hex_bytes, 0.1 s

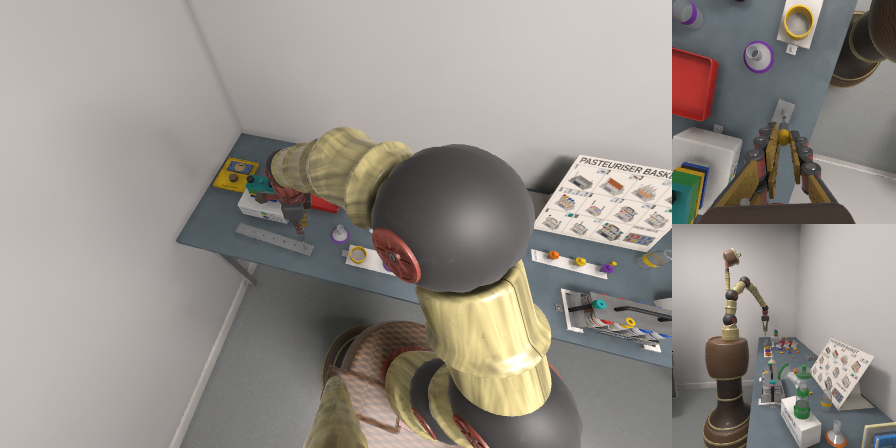R -111 695 361, 0 100 0, 6 0 -100, 14. Base. Camera 892, 0 88 47, 100 0 0

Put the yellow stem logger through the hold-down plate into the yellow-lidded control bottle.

8A983A73D80B7FA7ABEE7800800800
